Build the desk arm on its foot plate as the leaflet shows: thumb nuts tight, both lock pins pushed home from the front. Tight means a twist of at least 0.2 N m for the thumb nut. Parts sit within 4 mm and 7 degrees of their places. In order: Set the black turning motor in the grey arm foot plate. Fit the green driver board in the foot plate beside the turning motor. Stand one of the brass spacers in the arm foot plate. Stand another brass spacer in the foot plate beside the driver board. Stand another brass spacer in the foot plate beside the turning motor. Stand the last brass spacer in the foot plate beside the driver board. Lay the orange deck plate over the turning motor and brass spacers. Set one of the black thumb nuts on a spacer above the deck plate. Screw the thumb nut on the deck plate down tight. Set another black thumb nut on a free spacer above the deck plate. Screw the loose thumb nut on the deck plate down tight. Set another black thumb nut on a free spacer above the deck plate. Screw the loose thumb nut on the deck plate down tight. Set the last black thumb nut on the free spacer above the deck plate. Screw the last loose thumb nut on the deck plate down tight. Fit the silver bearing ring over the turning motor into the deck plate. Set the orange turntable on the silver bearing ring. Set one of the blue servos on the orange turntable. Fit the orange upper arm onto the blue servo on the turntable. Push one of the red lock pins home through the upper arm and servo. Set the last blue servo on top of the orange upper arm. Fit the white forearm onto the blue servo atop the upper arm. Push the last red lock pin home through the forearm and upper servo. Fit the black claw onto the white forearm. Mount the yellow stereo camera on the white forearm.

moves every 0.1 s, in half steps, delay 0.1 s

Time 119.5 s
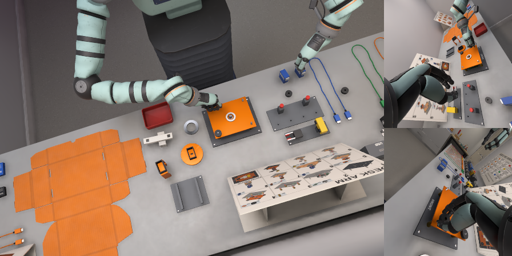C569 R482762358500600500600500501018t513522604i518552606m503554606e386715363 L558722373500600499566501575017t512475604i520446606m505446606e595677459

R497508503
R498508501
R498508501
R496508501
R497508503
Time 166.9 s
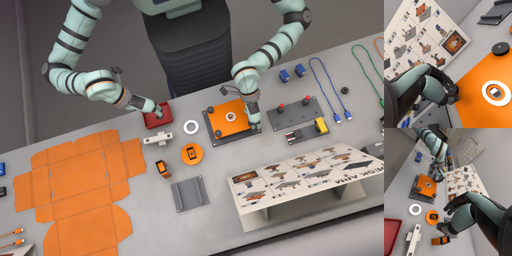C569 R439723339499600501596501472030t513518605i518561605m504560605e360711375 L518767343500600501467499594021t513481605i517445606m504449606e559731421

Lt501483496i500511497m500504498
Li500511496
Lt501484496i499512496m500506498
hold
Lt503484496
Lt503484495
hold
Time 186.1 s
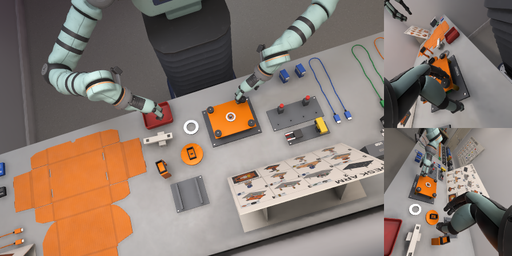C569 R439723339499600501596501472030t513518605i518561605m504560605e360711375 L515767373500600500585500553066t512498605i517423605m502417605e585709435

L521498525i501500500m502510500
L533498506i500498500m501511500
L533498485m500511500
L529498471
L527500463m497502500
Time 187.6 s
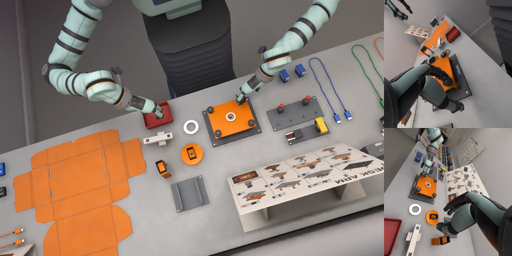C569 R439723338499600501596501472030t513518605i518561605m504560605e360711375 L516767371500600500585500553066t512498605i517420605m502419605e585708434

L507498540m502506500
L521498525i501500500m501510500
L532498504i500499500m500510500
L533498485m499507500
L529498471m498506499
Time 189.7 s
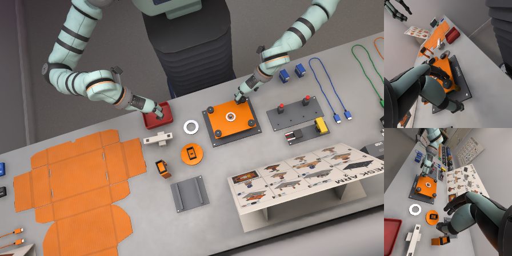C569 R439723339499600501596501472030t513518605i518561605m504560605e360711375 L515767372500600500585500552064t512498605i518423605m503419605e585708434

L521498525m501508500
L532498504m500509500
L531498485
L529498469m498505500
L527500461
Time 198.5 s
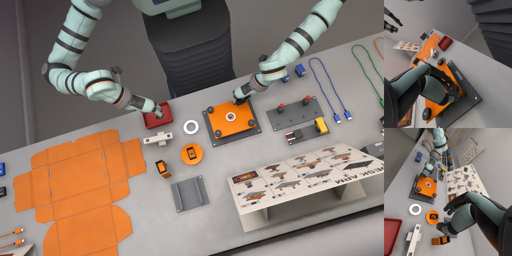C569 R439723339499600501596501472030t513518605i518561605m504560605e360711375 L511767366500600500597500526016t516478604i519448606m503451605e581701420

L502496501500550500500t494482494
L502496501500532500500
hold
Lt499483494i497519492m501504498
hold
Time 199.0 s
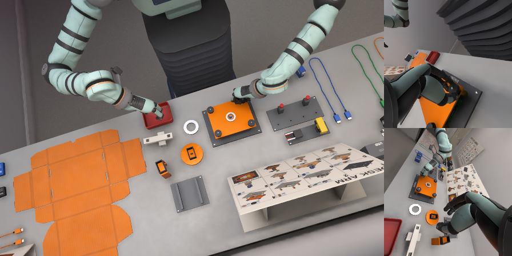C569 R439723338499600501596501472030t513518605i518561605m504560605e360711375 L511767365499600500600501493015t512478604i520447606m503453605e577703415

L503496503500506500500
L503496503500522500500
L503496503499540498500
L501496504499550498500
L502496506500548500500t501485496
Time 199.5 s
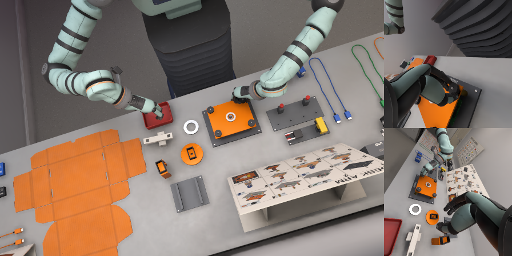C569 R439723339499600501596501471030t513518605i518561605m504560605e360711375 L510767365500600500597500477014t511477603i517447606m504453605e575703413

L504496507500530500500t503486496m500502499
Li500521491m499500500
L507498509499504498500i500520492
Lt505487496i497519492
Lt507487496i493519491
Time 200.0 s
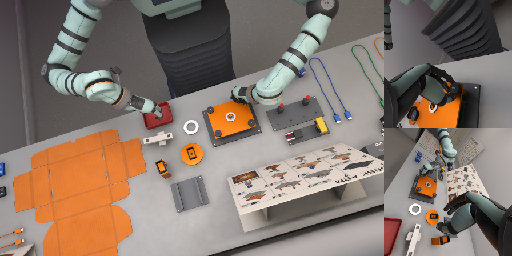C569 R439723338499600501596501472030t513518605i518561605m504560605e360711375 L510767365500600500590500456011t508475603i524449606m503455604e572703409

Rt500497501i500504501m500502501
Rt500488502i501513502m500509502 L505498503t509486496i499519492
Rt500479500i502521500m501519501
Rt500476498i502521498m502524499 L505498503500500500500
Rt500482497i501515497m502520498 Lt511486496i501519493
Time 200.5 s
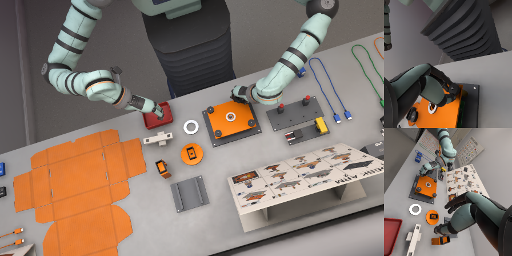C569 R439723339499600501596501472052t513507606i519573607m504570607e360711375 L510767366500600500589500455013t507476603i516447606m503454604e571703409

Ri501509498 Li502521492m501501500
hold
Ri500501500
L503498503
Lt510485496i491520491
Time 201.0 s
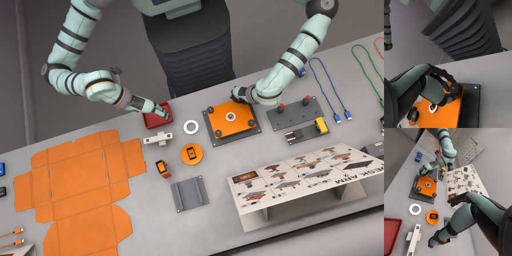C569 R439723338499600501596501472081t513490603i520590604m506589605e360711375 L510767365499600500590501455012t510476603i526449606m504454604e571703408

Lm500503498
hold
Lt511484495
hold
L501498502
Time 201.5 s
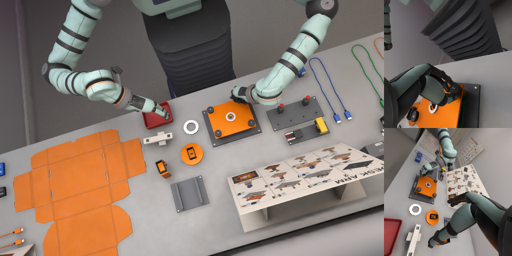C569 R439723339499600501596501472081t513489603i520589604m506589605e360711375 L510767365500600500589500455012t510477604i519448606m504455603e571703408

hold
L503498503
Lt512483494i497520491m500499500
L501498502
hold
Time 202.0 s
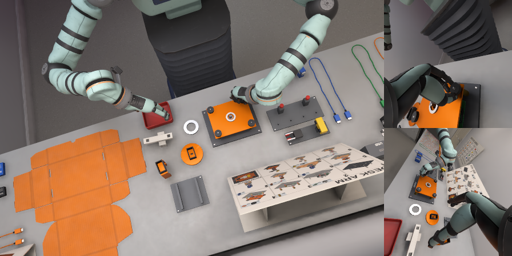C569 R439723339499600501596501472081t513489603i520589604m506589605e360711375 L510767365500600500589500455012t511477604i520449606m504456603e571703408

Li494520491m500501500
hold
hold
Lt509483495i503514495
hold
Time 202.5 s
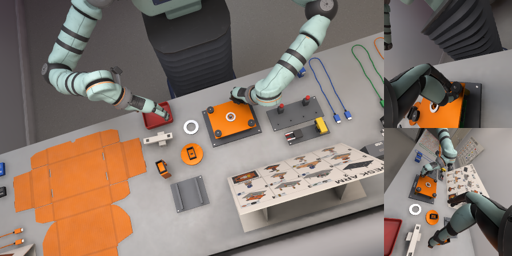C569 R439723338499600501596501472081t513489603i520589604m506589605e360711375 L509767364500600500589500455010t514477604i513452605m504457603e570703407

Lt506484495i503513495
R504498507t500503501i500498501m500497500 Lt504488497i501511496
R513518509500498500500t500508501i500495501m500495500 Lt501496499i500504499
R525542514499494498500t500509501m500494500 Lt500501500i499500500
R536570519498490499500t500505500i500495500m500494500 Li499499499m500498500
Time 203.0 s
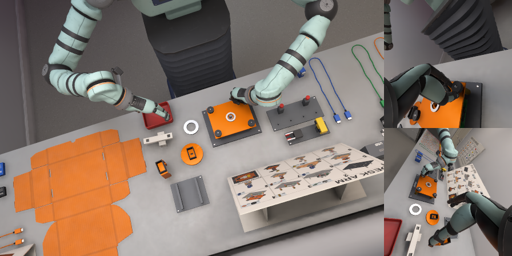C569 R440725339499600501596501472081t513492604i520586605m506587605e361713375 L509767364500600500589500455011t515477604i515451605m504457603e571703408

R545594521498486501500t500503500i500495500m500495500e545574527 Lt502501499i499499499m500497500
R551606521498486501500t500504500i500498500m500498500e553580533 Lt503501499i500499499m500497500
R553610521498486501500t500512501i500495501m500494500e554572537 Lt503504500i500494500m500492501
R551606521499486498500t500500501i500499500m500499500e552562538 Lt501506501i502490500m500488502
R548598522499486498500t500497500e549552534 Lt499506501i502490500m500488502
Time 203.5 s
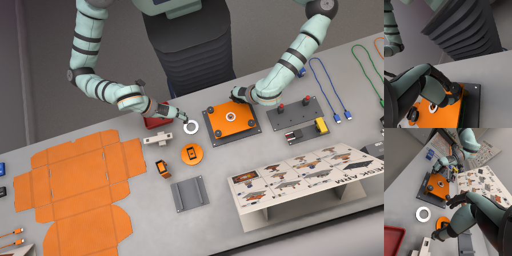C569 R452752343500600501599500484065t513502605i520580606m506580605e372731383 L510767365500600500589500455019t515481603i514446605m504452603e571703408

R536576517498490501500e539538527 Lt498502500i501496500m500492501
R524550512498494501500 L501492502t498498500i502500500
R512524507498496499500 L505474505t499496500m500498500
L515454508500494500500
L538440510500472500500
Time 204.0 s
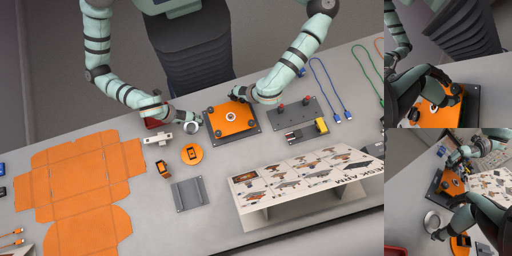C569 R461770347500600500600500493067t513500605i520579605m506579605e381740390 L510765365500600500589500455032t513484604i517439605m504440605e572702408

L563432512500450500500
L576432512501440502500
L580434513501436502500
L582434513502436499500
L580434511502436499500
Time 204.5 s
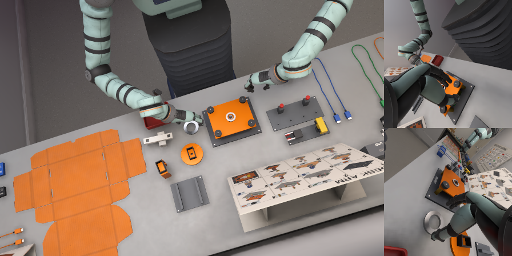C569 R461770347501600500600499493068t513499605i520579605m506580605e381740390 L527748368500600499600500499030t513482604i518439605m504439605e587689426

L578434512501436502500
L578434512501436502500
L576436512502438499500
L570440512500444500500
L552454508500456500500
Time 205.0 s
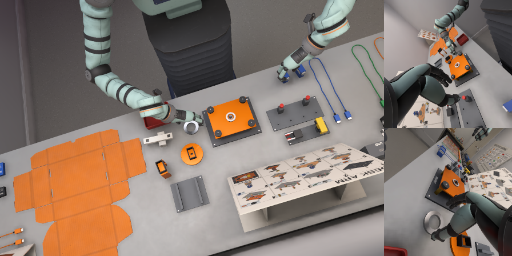C569 R461770347501600500600499493068t513499605i520579605m506580605e381740390 L550730371500600500582500557030t513482604i518439605m504439605e595671449

L535468505500472500500
L517482502500486500500
hold
hold
hold
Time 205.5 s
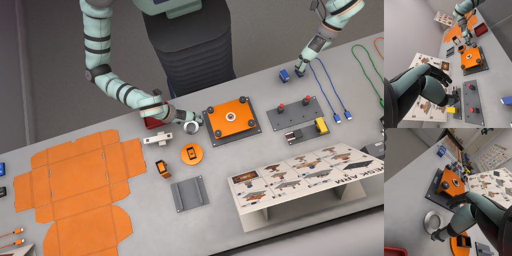C569 R461770347501600500600499493068t513499605i520579605m506580605e381740390 L558723372500600500566501575030t513482604i518439605m504439605e594664457

hold
hold
R496496501 L497498503
hold
L497496503
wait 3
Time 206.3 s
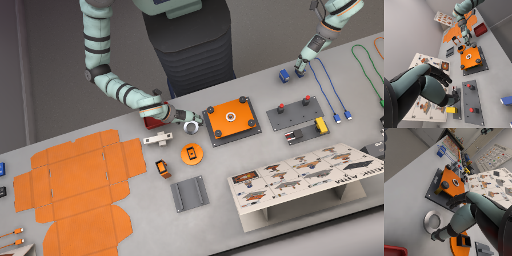C569 R461770347501600500600499493068t513499605i520579605m506580605e381740390 L558723372500600500566500575030t513482604i518439605m504439605e594664457

R498514501
R498532501501500502500
R500536500
R500534500t500502500i500498500m500497500
R500526500t500504500i500496500m500495500
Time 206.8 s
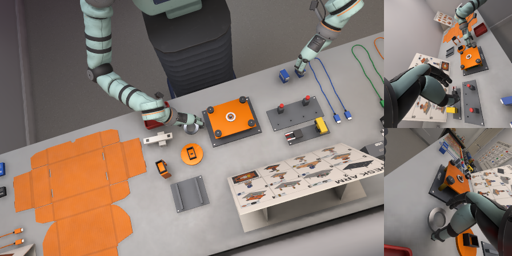C569 R461777347500600500600500493067t513499605i520579605m506579605e382742391 L558723372500600500566500575030t513482604i518439605m504439605e594664457

R498518501i500496500m500495500
Rt500504500i500496500m500495500
Rt500504500i500496500m500495500
R496500501i500496500
Rt500503500i500496500m500495501
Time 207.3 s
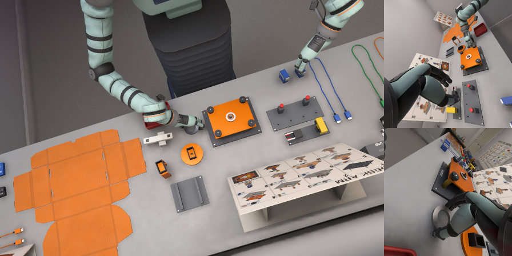C569 R461781347500600500600500493055t513505605i520573605m506573605e383743393 L558723372500600500566500575030t513482604i518439605m504439605e594664457

Rt500503500i500495500m500495501
Rt500504500i500495500m500495500
Rt500501500i500499500m500499500
Rt500505500i500499500m500498500
Rt501510500i500497500m500496500
Rt501511499i500495499m500495499
Rt501511499i500494499m500494499
Rm500493499
Ri499494500
R498496501
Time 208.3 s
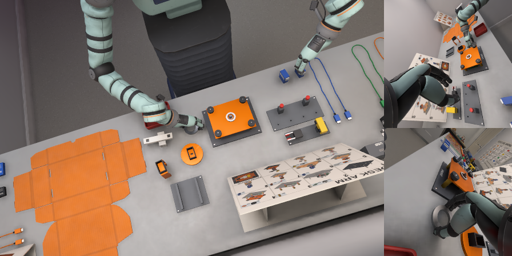C569 R461781347500600500600500493050t513508605i520570605m506571605e383743393 L558723372500600500566500575030t513482604i518439605m504439605e594664457

R498482501
R499466502
R501456502
R509452502e505490482
R530442504502498499500e523488471
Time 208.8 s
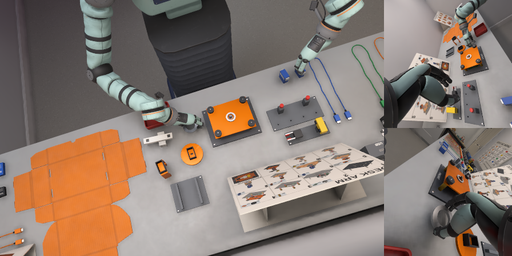C569 R461775347500600500600500493050t513507604i520569605m506570605e382741391 L558723372500600500566500575030t513482604i518439605m504439605e594664457

R556432507502494499500e540484456
R581438509500494500500
R600448510500494500500
R611462513500494500500
R608480514499494498500e597488477
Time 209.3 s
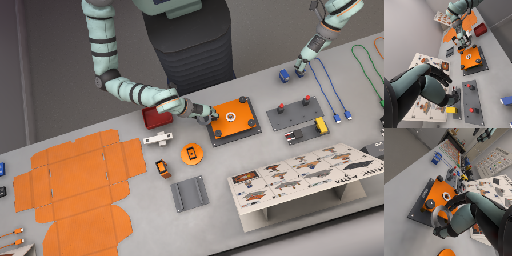C569 R479760348499600501600501497050t513507604i520569605m506570605e395736379 L558723372500600500566500575030t513482604i518439605m504439605e594664457

R584500512499496498500e578496497
R554518508499496498500
R524532506
R505536503
R496522501
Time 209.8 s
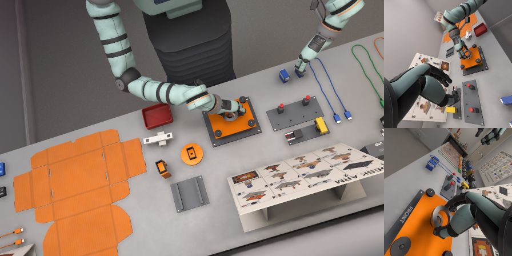C569 R500762350499600501600501501050t513507604i520569605m506570605e413735377 L558723372500600500566500575030t513482604i518439605m504439605e594664457

hold
hold
hold
R498498501
R500500500498500501500
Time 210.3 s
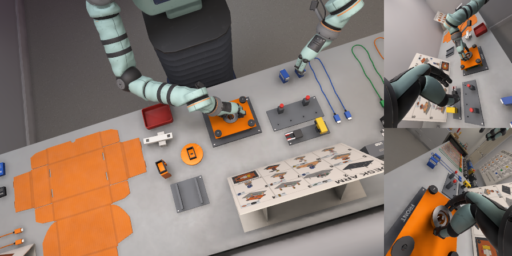C569 R500765350500600501600500501050t513507604i520569605m506570605e412736379 L558723372500600500566500575030t513482604i518439605m504439605e594664457

R500504500
R499506502
R499506502
R498506501t499511500i500495500
R496504501
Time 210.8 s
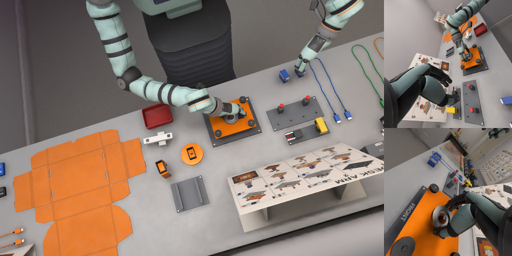C569 R500767350499600500600501501050t513507604i520569605m506570605e413737379 L558723372500600500566500575030t513482604i518439605m504439605e594664457

hold
hold
R498496501500500500500
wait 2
Rt501511499
Rt501510500m499496500
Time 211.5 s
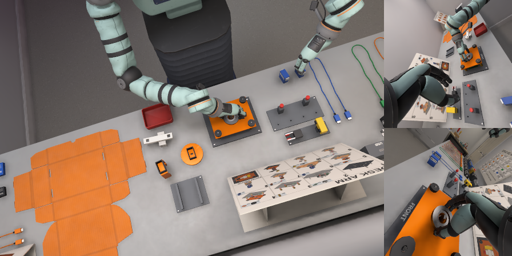C569 R500768350500600500600500501050t512507605i520569605m506570605e413737379 L558723372500600500566500575030t513482604i518439605m504439605e594664457

Rt500504500i500498500m500498500
Rt500499500i500501500m501500500
Rt500499500m500501500
Rt500498500i500502500m500502500
Rt500498500i500503500m500503500
Rt500497500i500504500m500504500
Rt500498500m500503500
Rt500499500
Rt500501500
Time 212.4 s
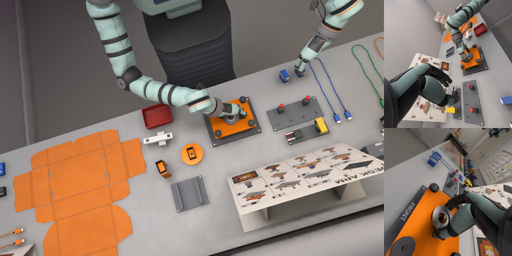C569 R500768350500600500600500501059t512503605i520574605m506575605e413737379 L558723372500600500566500575030t513482604i518439605m504439605e594664457

Rt500501500
R497490503
R496478501t501500500i500499500m500498500
R479472485500496500500t501505500i500493500m500493500
R456472467500490500500t501510500i500489500m500489500
R434480450500484500500t500510500i500495500m500495500
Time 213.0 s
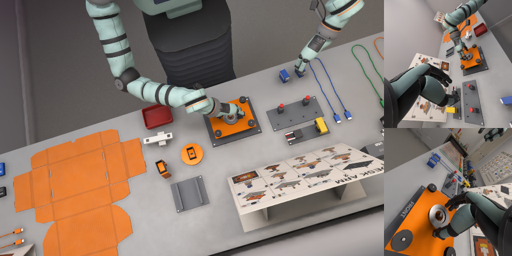C569 R497763348499600500600501503052t513506605i520570605m506571605e411735377 L558723372500600500566500575030t513482604i518439605m504439605e594664457

R418490436502480499500t500503500i500495500m500495500
R412498429502478499500t500503500
R412502429500478500500t500500499i500499500m500499500e472478481
R415512434500482500500t500506499i499497499m499497499
R423520440500484500500t500502500i500499500m500499500
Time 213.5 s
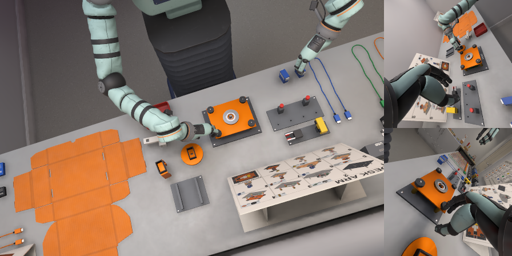C569 R475763329500600500597500523039t513513604i520564605m506564605e400729371 L558723372500600500566500575030t513482604i518439605m504439605e594664457

R439518452500488500500t500503500i500498500m500498500
R459514470501492502500t500499500i500501500m500501500
R477508486499496502500m500501500
hold
R496498501
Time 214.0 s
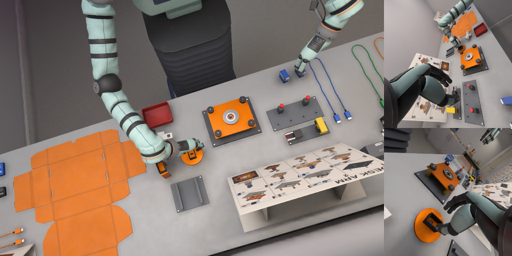C569 R463767320500600500595500531036t513515604i520563605m505564605e398725368 L558723372500600500566500575030t513482604i518439605m504439605e594664457

hold
hold
R499510502
R497524503
R495532504
R497534503t500502500i500499500m500499500
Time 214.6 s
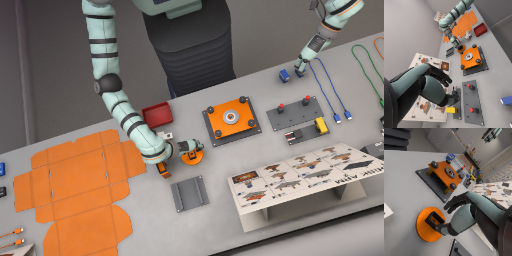C569 R462770320500600500595500531037t513515604i520564605m506564605e399726368 L558723372500600500566500575030t513482604i518439605m504439605e594664457

R499528502t500505500i500496500m500495500
R496518501
R498508501t500504500i500496500m500495500
Rt500504500i500496500m500495500
Ri500496500m500495500
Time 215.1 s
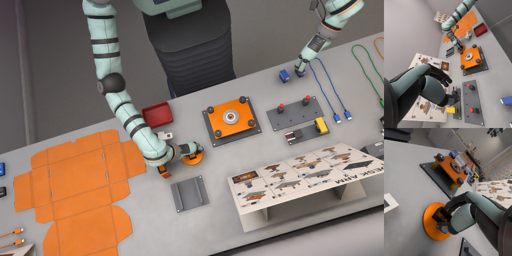C569 R462777320500600500595500531028t513519604i520560605m505559605e401728370 L558723372500600500566500575030t513482604i518439605m504439605e594664457

Rt500499500i500496500m500495500
Ri500496500m500501500
Rt500507499i500499500m500498499
R497496503t501516497i499497499m500495498
R497478503t501522494i499494498m499491497
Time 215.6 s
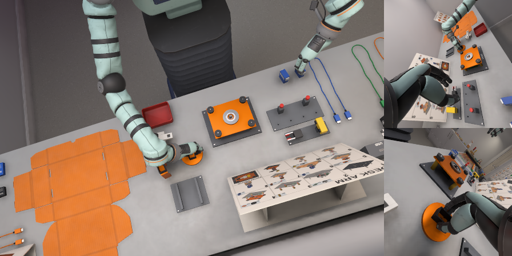C569 R462777320500600500595500531024t513520605i520556605m506556605e401728370 L558723372500600500566500575030t513482604i518439605m504439605e594664457

R501456502t501519494i499492497m499491496
R516436514t501519494i499490497m499489496
R534424532t501518494
R555424547500502500500m500489496
R570432559
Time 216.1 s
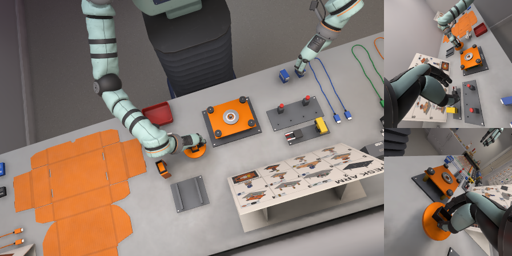C569 R468763324499600500595501530021t513522604i520556605m505556605e398726368 L558723372500600500566500575030t513482604i518439605m504439605e594664457

R581448569501502498500
R587466574501502498500e547508506
R587474574e554510508
R584478570e555504505
R565494557500502500500e546508510
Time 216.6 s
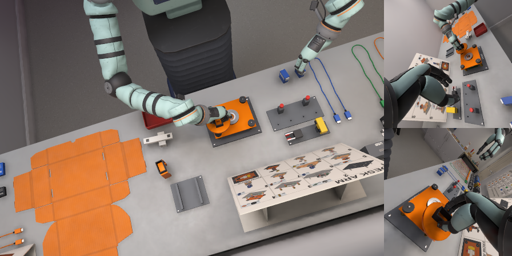C569 R491753343500600500596501529021t513522604i520556605m506556605e407727368 L558723372500600500566500575030t513482604i518439605m504439605e594664457

R542514540e533512516
R520528521
R504534507501500498500
R497522503
R496506501
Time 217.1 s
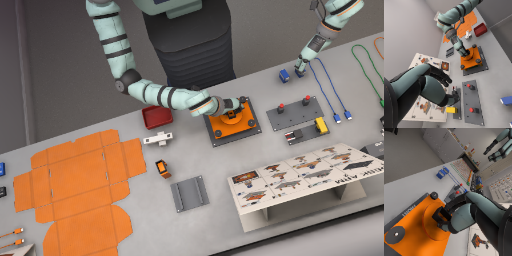C569 R500759351500600501596500528021t513522604i520556605m506556605e415730372 L558723372500600500566500575030t513482604i518439605m504439605e594664457

hold
hold
hold
R496498501498500499500
R496502499496500499500
R496504499
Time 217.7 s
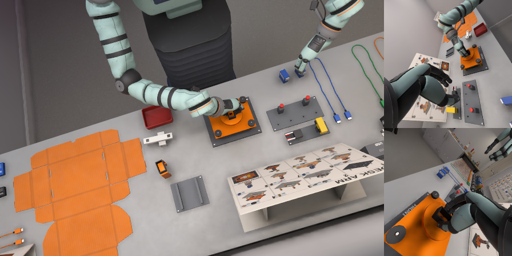C569 R500760351500600500596500528021t513522604i520556605m506556605e414731373 L558723372500600500566500575030t513482604i518439605m504439605e594664457

R496502501
R498502501
R498504501
R499504502
R497504503
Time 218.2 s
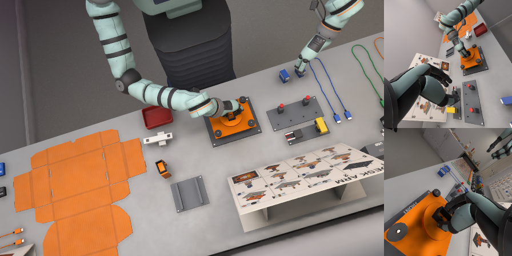C569 R500762350500600499596500528021t513522604i520556605m506556605e414731374 L558723372500600500566500575030t513482604i518439605m504439605e594664457

R496502501
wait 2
Lt500501500i500499500
Lt499505501i501494502m500497501
Lt499515502i501485502m500488502
Lt500523500i502477500m501478501
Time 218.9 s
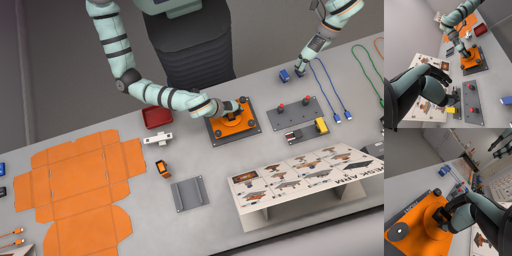C569 R500763350500600499596500528021t513522604i520556605m506556605e414732374 L558723372500600500566500575033t513483605i518437606m504439605e594664457

Lt500523497i502479497m502476499
Lm502483498
Lt500508498
hold
hold
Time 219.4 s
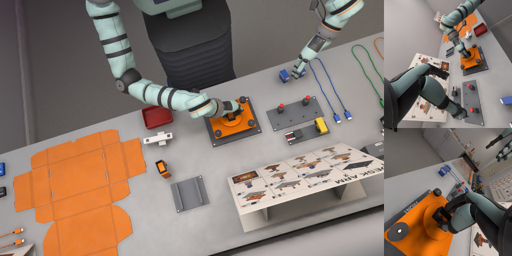C569 R500763350500600499596500528021t513522604i520556605m506556605e414732374 L558723372500600500566500575081t512510603i520414605m506412605e594664457

Lm500499500
hold
Rt501511497i499494499m499493498 L495504504500502500500t500495501i500502500m500505500
Rt500502500i500499500m500499500 L493520512500506500500t500490501i500508500m500511500
Rt500499500i500501500m500501500 L490542525500512500500t500487501i500509499m500512500
R499500502t500499500i500502500m500502500 L485566537499520498500t500487500m500512500
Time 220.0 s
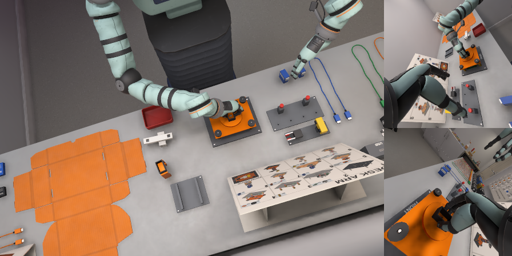C569 R500763350500600499596500528023t513521604i520556605m505556606e414732374 L558725373499600500568500574076t513506604i520419607m506416605e594665457

Rt500499500i500502500m500502500 L483584544499526498500t500488500i500507499m500512500
Rt500498500i500503500m500502500 L482592548500528500500t500487500i500511500m500512500
R498496501t500496500i500504500m500505500 L480592549500526500500t500488500i500513500m500512500
L480588549500526500500t500497500i500501500m500501500
L483576544500524500500t501492499i500503500m500503499
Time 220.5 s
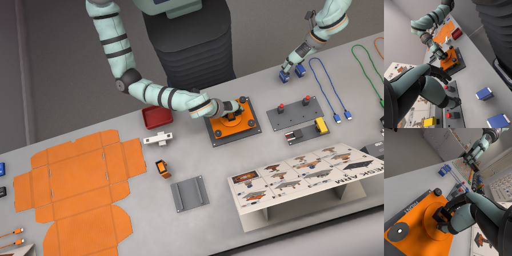C569 R500763350500600499596500528029t513518605i520560605m506560606e414732374 L554749385500600500583500556040t513487604i520434605m506435605e595673458

Rt500499500i500501500 L488554530500516500500t500499500i500504500m500503500
R496488501 L493532519502510499500t500497500i500505500
R496466501 L494512510t500497500i500502500m500502500
R483448498499504498500 Lt500501500i500501500m500501500
R446438492500514500500 Lt500497500i500503500m500502500
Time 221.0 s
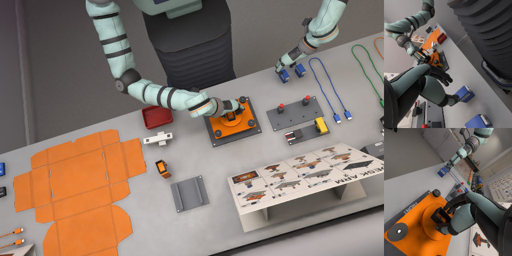C569 R499760350500600498596500528034t513516604i520562605m506563606e414731373 L551763392499600500590500544031t513482604i520439605m506439605e595681458

R413438485502522499500 Lt500501500i500501500m500501500
R397440481502526499500e413490493
R393442480502528499500e410486498 Lm500499500
R390442478502528501500e406476499
R390442478502528501500e407468503
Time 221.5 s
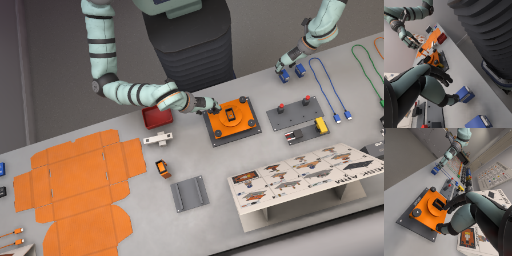C569 R477743346501600498600499508034t513516605i520562605m506563606e393727370 L551763392500600500590500544029t513482604i520440605m505440605e595681458

R390442478502530501500e407462509
R393444480502528501500e411458514
R395446481502528501500e416456517
R406452484502524501500e427458520
R430462488500518500500e448468516
